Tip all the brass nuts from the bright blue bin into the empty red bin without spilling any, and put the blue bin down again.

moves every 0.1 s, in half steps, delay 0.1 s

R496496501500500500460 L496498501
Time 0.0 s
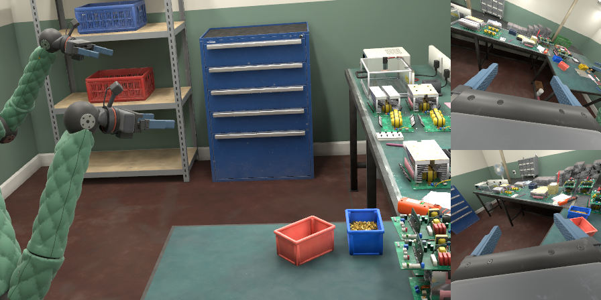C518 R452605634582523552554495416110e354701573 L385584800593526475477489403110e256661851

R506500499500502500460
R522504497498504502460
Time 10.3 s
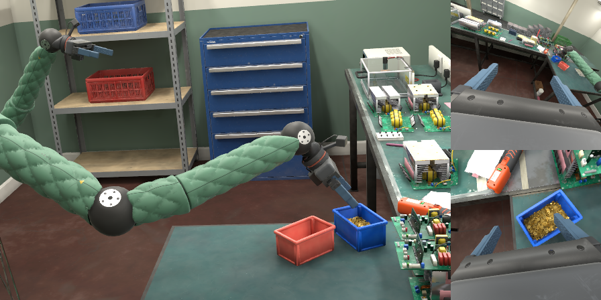C518 R572664622562578493494496400110e422640577 L385584800593527475477489403110e256660851

R501494492498534490500
R499494492499534492500e517502532
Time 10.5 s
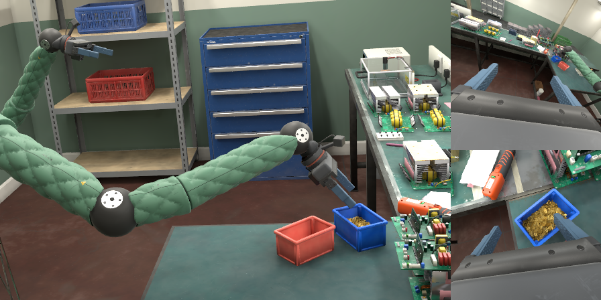C518 R572663621564576485481496402110e422642579 L385584800593527475477489403110e255660852

R499494492497534492500e520486525
R499492492496534490500e522480525
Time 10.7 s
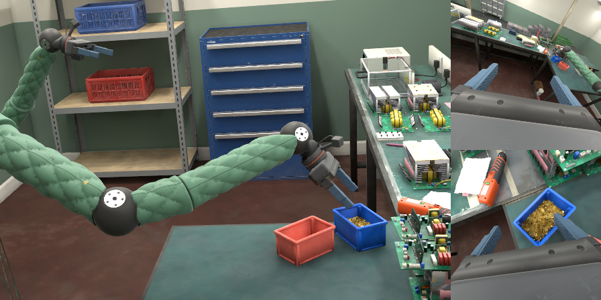C518 R572663620563574477469497405110e423642580 L385584800593527475477489403110e256660852

R497494492496534490500e525484531
R497492492497534492500e526484534
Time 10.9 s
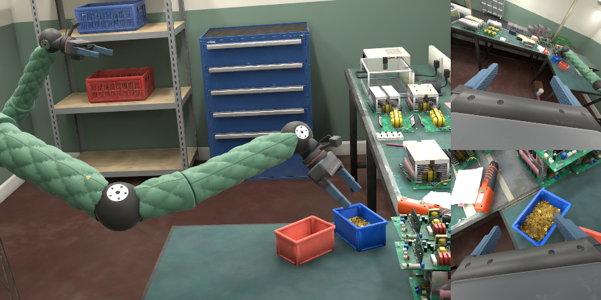C518 R573663619562571468457497410110e425640581 L385584800593527475477489403110e255660851

R497494494497534492500e528484540
R497494494497534492500e527486544
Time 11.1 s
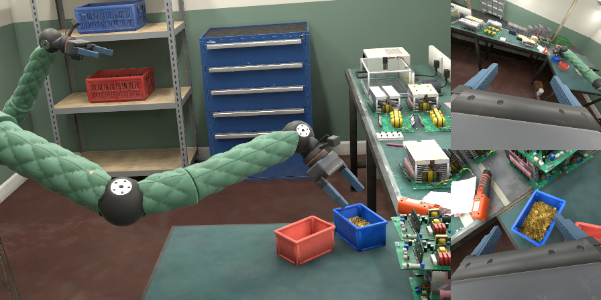C518 R573663618560569459446497416110e427637583 L385584800593527475477489403110e255660851

R497494492495534493500e528486548
R497494492495534493500e530484552
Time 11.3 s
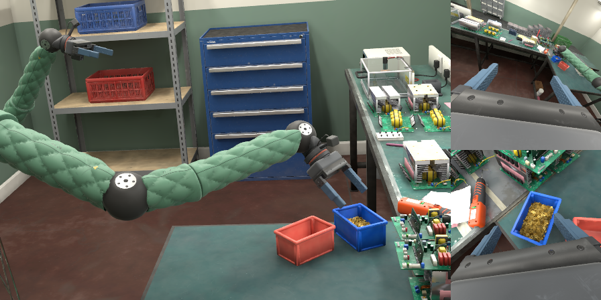C518 R573663618556567451435498424110e429635586 L385584800593527475477489403110e255660851

R495494495495534493500e532476552
R495494493495534493500e535472555
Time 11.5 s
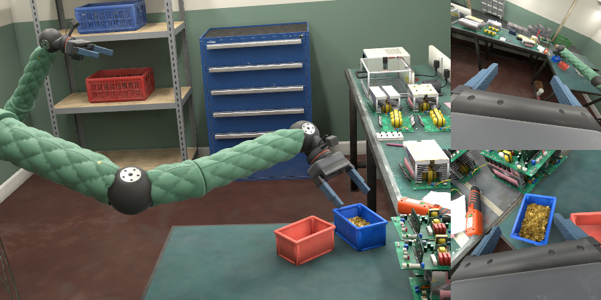C518 R573663617551564443426498433110e431633589 L385584800593527475477489403110e255660851

R495496493493534495500e530474560
R493496495493534495500e533478570
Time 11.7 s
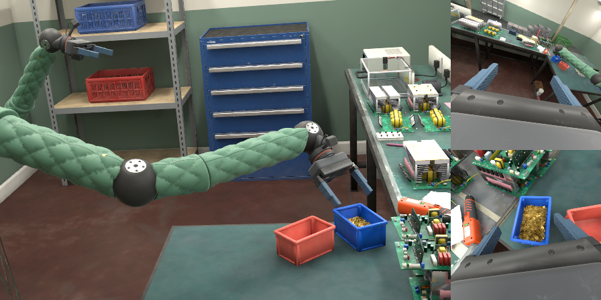C518 R572663616545562435418499443110e434630593 L385584800593527475477489403110e256660851

R493496497493532495500e531480572
R493494495493528495500
